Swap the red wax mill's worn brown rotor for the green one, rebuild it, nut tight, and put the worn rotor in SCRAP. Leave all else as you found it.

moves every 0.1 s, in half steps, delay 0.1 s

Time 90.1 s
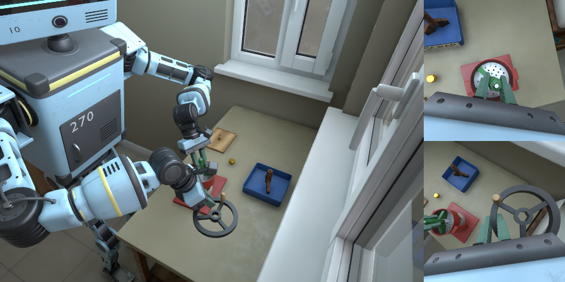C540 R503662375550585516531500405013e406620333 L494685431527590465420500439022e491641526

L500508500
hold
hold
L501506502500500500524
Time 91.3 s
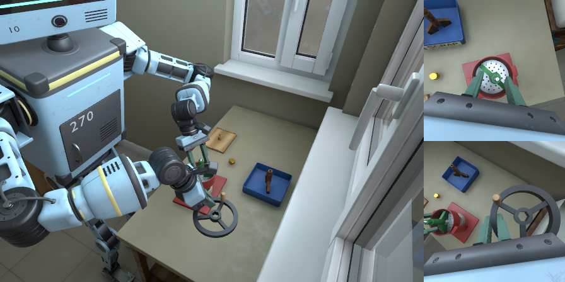C540 R503662375550585516531500405013e406620333 L493682433527590465420500440046e492639529

R493500535 L500454535502494506500
R490504563 L523484543505488511500
R487506586 L549512553509482516500
R484506600 L565530561511478521500
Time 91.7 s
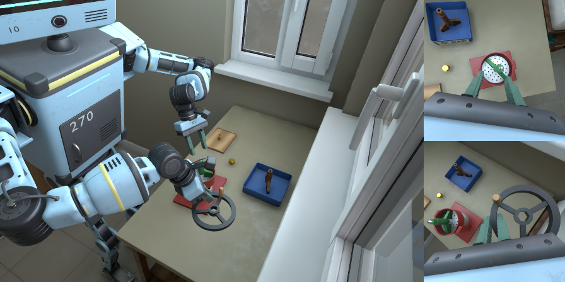C540 R502662382550585516531500405013e407620335 L492671441525591467423498436046e492633534

R484504605 L574534566512476523500
R484504605e540498537 L575536568513474520500
R481506604501500502500 L577536569514472518500
R481506604 L575540568517472519500e498492512
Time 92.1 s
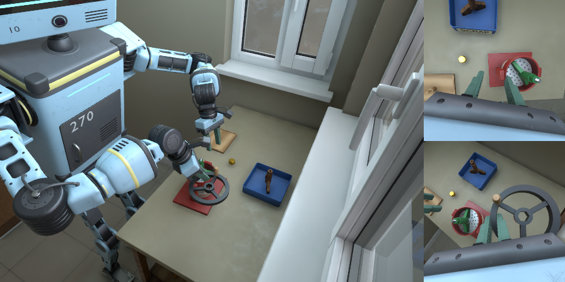C540 R498664404550585516531499405013e415621342 L507678455515597480436494423046e490632543

R484506605 L571548565517472519500e501496502
R484506605 L561560556515474515500
R484504605 L545576544514478512500
R483508597 L528576529512482508500
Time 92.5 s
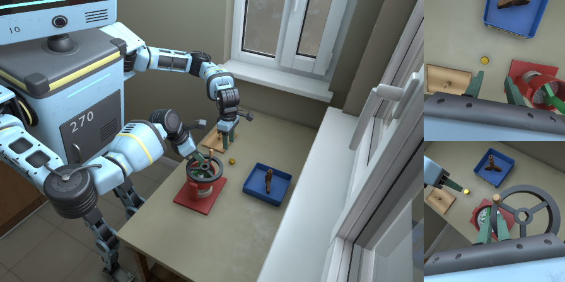C540 R495665426550585516531500405013e424622354 L522688468504600493454496411046e489632543

R486512584 L512562512509488505500
R488524559 L503538503
R494540533 L500518500
R498542512
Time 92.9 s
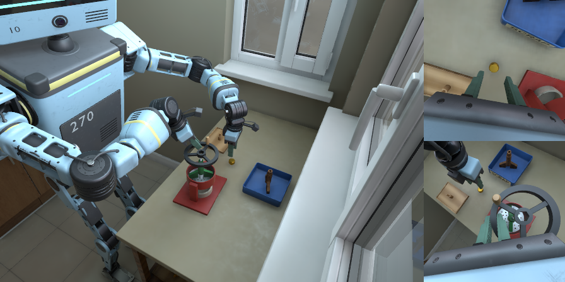C540 R492668444549585516531500405013e431624366 L526702472500600500463500407046e489636540

R499534503
R500518500
R500508500
hold
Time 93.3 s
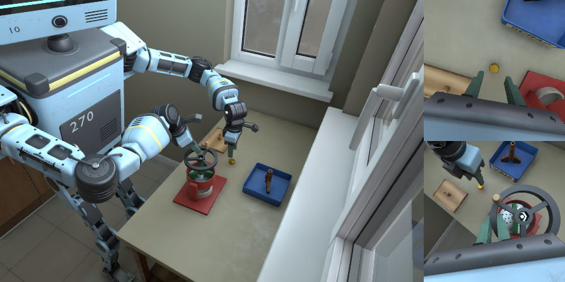C540 R492675446550585516531500405013e431629368 L526702472500600500463500407046e489636540

hold
hold
R498502501
R498504501500498500500
R500506500
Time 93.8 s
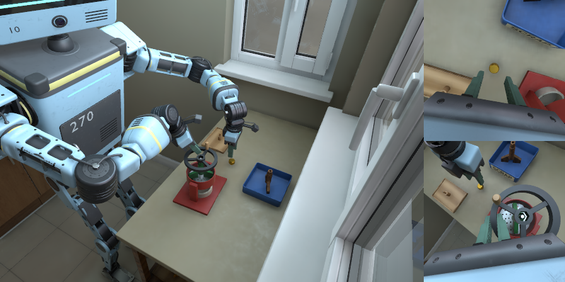C540 R491676446550585516531500405013e431629368 L526702472500600500463500407046e489636540

hold
R500502500
R499500503
R496500502
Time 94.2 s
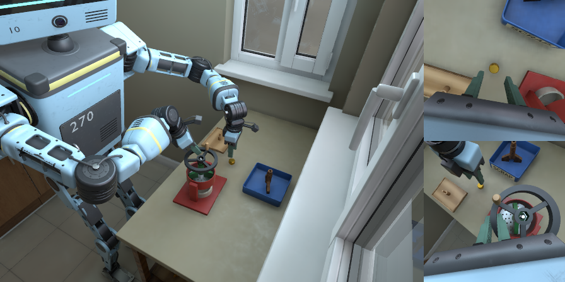C540 R492676446549585517532500405013e430629367 L526702472500600500463500407046e489636540

R497502499
hold
R500504500
hold
R500504500
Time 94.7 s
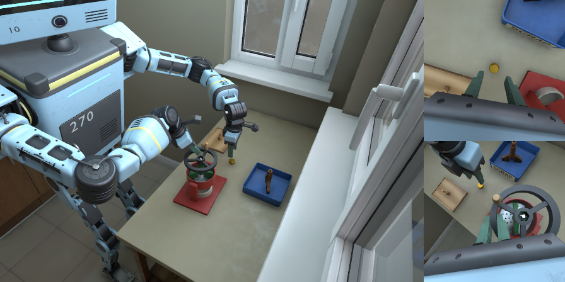C540 R491677446550585516532500405013e430629368 L526702472500600500463500407046e489636540

hold
hold
R500496500
R500488500
R502488499500500500500
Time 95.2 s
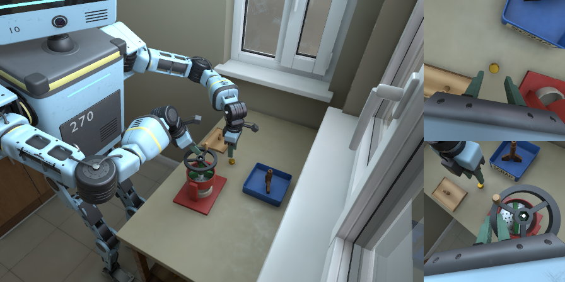C540 R491676446549585517532500405013e430629368 L526702472500600500463500407046e489637540

hold
R500498500
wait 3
R500504500
R500510500
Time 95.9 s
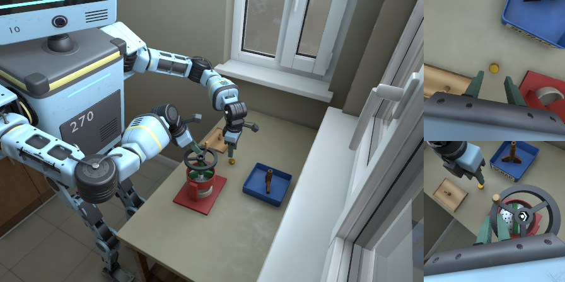C540 R491675446549585516532500405013e431629367 L526702472500600500463500407046e489636540

R500510500
R502504499
R501502502
hold
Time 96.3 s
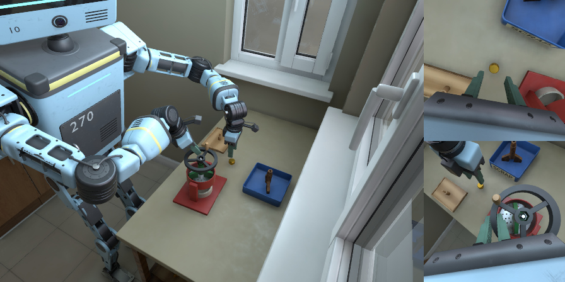C540 R491677446550585516532500405013e430629368 L526702472500600500463500407046e489636540

R498502501
R497502499
R497504499
R500504500
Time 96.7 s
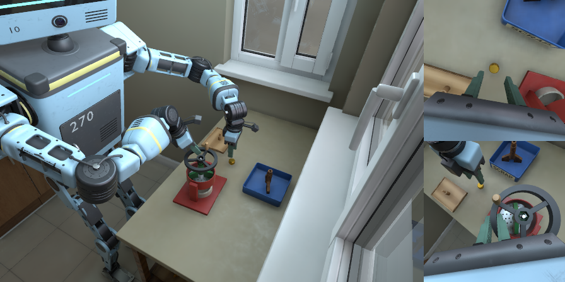C540 R491677446550585516532499405013e430629368 L526702472500600500463500407046e489636540

R500506500
hold
hold
hold
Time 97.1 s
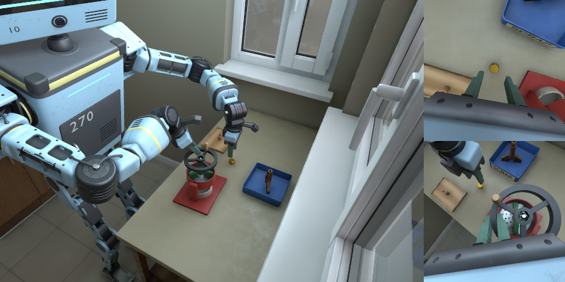C540 R491677446550585516532499405013e430629368 L526702472500600500463500407046e489636540

R500496500
R500488500
R502488499
hold
R500498500
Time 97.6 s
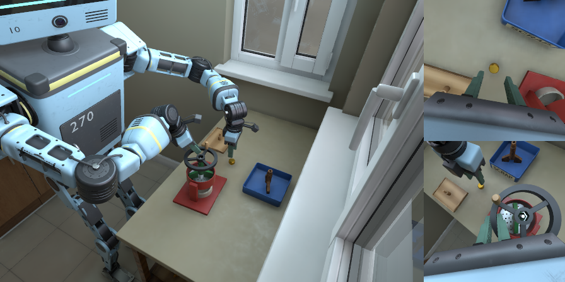C540 R491675446549585516532500405013e431629368 L526702472500600500463500407046e489636540

hold
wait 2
R500502500503500501500
R501506502505502502500
R502506499505502502500
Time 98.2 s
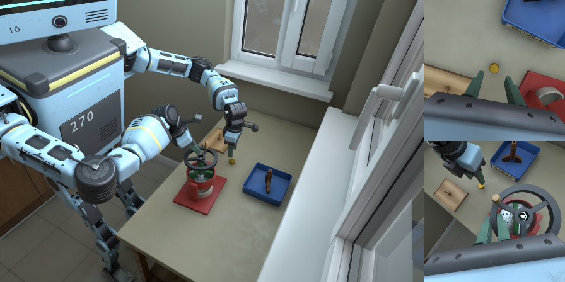C540 R491676446549585518532501405013e430629367 L526702472500600500463500407046e489636540

R502504499e499496498
R500502500
R499502503
R496502502
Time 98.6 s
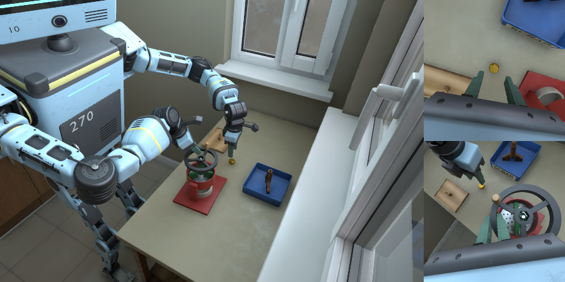C540 R492676446549585519531503405013e430629367 L526702472500600500463500407046e489636540

R497502499
R499504498
R502506499
hold
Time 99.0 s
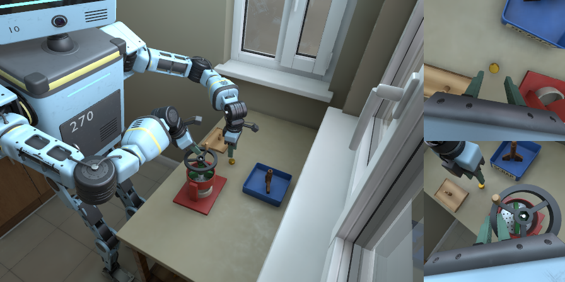C540 R491676446549585518531503405013e430629367 L526702472500600500463500407046e489636540

hold
R500504500
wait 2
R500496500
R500490500
R502488499
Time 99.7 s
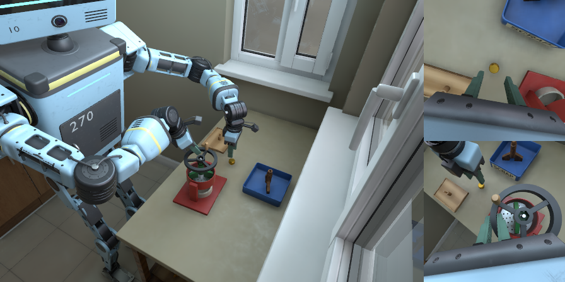C540 R491676446549585518531503405013e430629367 L526702472500600500463500407046e489636540

hold
hold
hold
R500502500
R500506500
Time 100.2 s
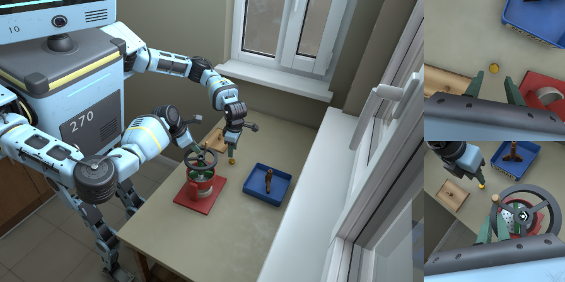C540 R491675446548585519531503405013e430629367 L526702472500600500463500407046e489636540

R502508499
hold
R498502501
R497502503
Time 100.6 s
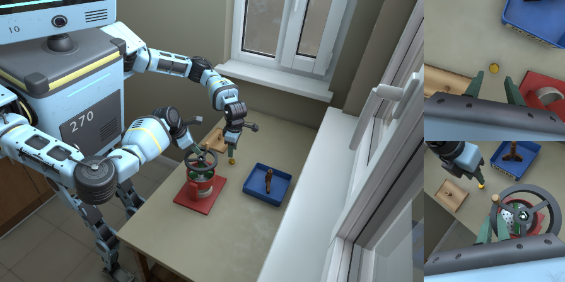C540 R492676446549585519531503405013e430629367 L526702472500600500463500407046e489636540

R498502501
R499500498
R499502498
R500504500
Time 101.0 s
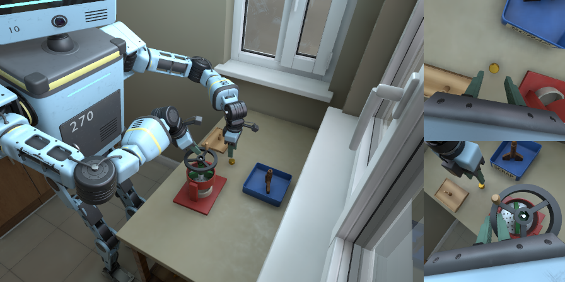C540 R491676446549585519531503405013e430629367 L526702472500600500463500407046e489636540

hold
hold
hold
R500506500
R500512500
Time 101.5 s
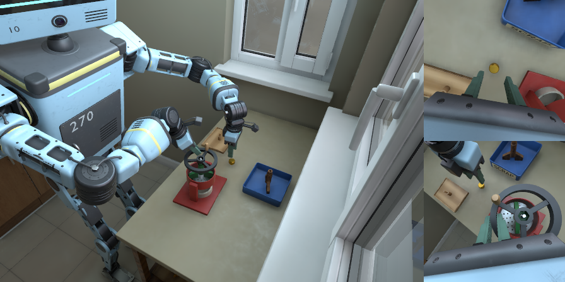C540 R491677446549585519531503405013e430630367 L526702472500600500463500407046e489636540

R500514500
R502510499
hold
hold
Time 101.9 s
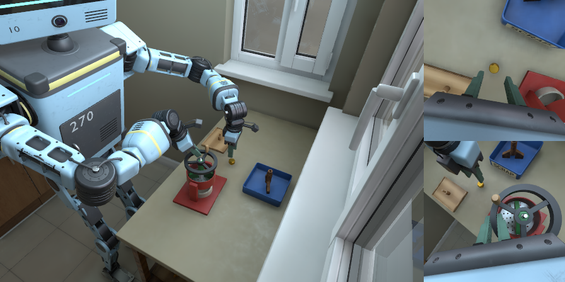C540 R491680446548585519531503405013e430631367 L526702472500600500463500407046e489636540

R498500501
hold
hold
hold
R500500500500500500517 L500500500500500500496
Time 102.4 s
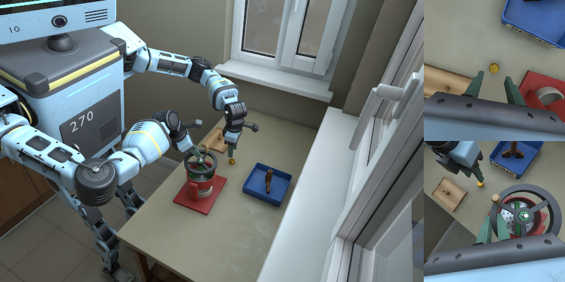C540 R491680446549585519531503405013e430631367 L526702472500600500463500407046e489636540

hold
hold
hold
R494488496 L500512500
